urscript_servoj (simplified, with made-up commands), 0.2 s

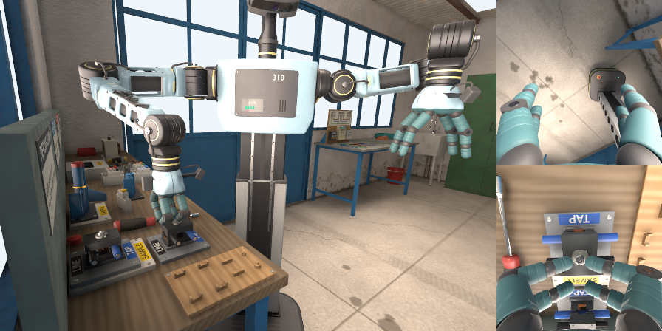R joints 87 58 -111 117 77 -70 24, 399 -218 60, 0 0 -100, 79 61 0, 13, tips 19 -15 109, 19 15 109, -19 14 109, -19 -14 109. L joints 2 98 7 123 102 -94 124, 365 360 253, 0 0 -100, 0 -100 0, 112, tips 19 66 131, 19 -66 131, -19 -66 131, -19 66 131. Torso joints 779. Base. Camera 922 -12 327, -97 -4 -22, -5 100 3
right: servoj([1.5220, 1.0170, -1.9342, 2.0473, 1.3499, -1.2201, 0.4152])
right: rq_move(225)
right: set_thumb([0.019, -0.015, 0.109])
right: set_index([0.019, 0.015, 0.109])
right: set_middle([-0.019, 0.014, 0.109])
right: set_ring([-0.019, -0.014, 0.109])
left: servoj([0.0431, 1.7035, 0.1251, 2.1550, 1.7747, -1.6366, 2.1681])
left: rq_move(0)
left: set_thumb([0.019, 0.066, 0.131])
left: set_index([0.019, -0.066, 0.131])
left: set_middle([-0.019, -0.066, 0.131])
left: set_ring([-0.019, 0.066, 0.131])
set_torso([0.779])
set_base([0.000, 0.000, 0.0000])

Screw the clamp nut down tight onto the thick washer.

right: servoj([1.5433, 0.9636, -1.9513, 2.0133, 1.3764, -1.2108, -0.2955])
right: rq_move(224)
right: set_thumb([0.019, -0.014, 0.109])
right: set_middle([-0.019, 0.014, 0.108])
right: set_ring([-0.019, -0.014, 0.108])
left: servoj([0.0440, 1.7023, 0.1240, 2.1553, 1.7740, -1.6370, 2.1683])
